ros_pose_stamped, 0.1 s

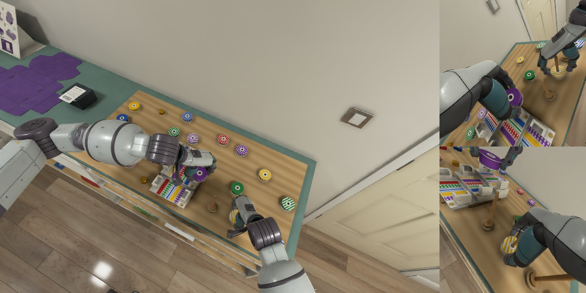R 584 -258 65, -4 9 -100, 91 43 0, 57, tips 22 19 154, 30 96 154, 5 96 155. L 625 -60 191, 0 0 -100, -82 58 0, 51, tips 22 -24 153, 29 -94 155, 6 -96 155. Base. Camera 280 -222 944, 55 16 -82, 42 -90 10
right_pose: {position: {x: 0.5836, y: -0.2584, z: 0.0650}, orientation: {x: -0.535, y: -0.843, z: -0.026, w: 0.042}}
right_gripper: {position: 0.0566}
right_thumb: {thumb_x: 0.0218, thumb_y: 0.0188, thumb_z: 0.1536}
right_index: {index_x: 0.0300, index_y: 0.0956, index_z: 0.1545}
right_middle: {middle_x: 0.0053, middle_y: 0.0959, middle_z: 0.1547}
left_pose: {position: {x: 0.6248, y: -0.0596, z: 0.1909}, orientation: {x: 0.461, y: -0.887, z: 0.001, w: 0.001}}
left_gripper: {position: 0.0512}
left_thumb: {thumb_x: 0.0216, thumb_y: -0.0235, thumb_z: 0.1530}
left_index: {index_x: 0.0294, index_y: -0.0942, index_z: 0.1547}
left_middle: {middle_x: 0.0062, middle_y: -0.0961, middle_z: 0.1547}
base: {forward: 0.0000, left: 0.0000, turn_left: 0.000}

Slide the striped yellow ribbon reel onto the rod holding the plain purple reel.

right_pose: {position: {x: 0.5846, y: -0.2584, z: 0.1120}, orientation: {x: -0.535, y: -0.843, z: -0.026, w: 0.042}}
right_gripper: {position: 0.0712}
right_thumb: {thumb_x: 0.0218, thumb_y: 0.0108, thumb_z: 0.1536}
right_index: {index_x: 0.0300, index_y: 0.1046, index_z: 0.1545}
right_middle: {middle_x: 0.0053, middle_y: 0.1049, middle_z: 0.1547}
left_pose: {position: {x: 0.6243, y: -0.0596, z: 0.1910}, orientation: {x: 0.461, y: -0.887, z: 0.001, w: 0.001}}
left_gripper: {position: 0.0358}
left_thumb: {thumb_x: 0.0221, thumb_y: -0.0345, thumb_z: 0.1512}
left_index: {index_x: 0.0293, index_y: -0.0866, index_z: 0.1537}
left_middle: {middle_x: 0.0066, middle_y: -0.0927, middle_z: 0.1542}
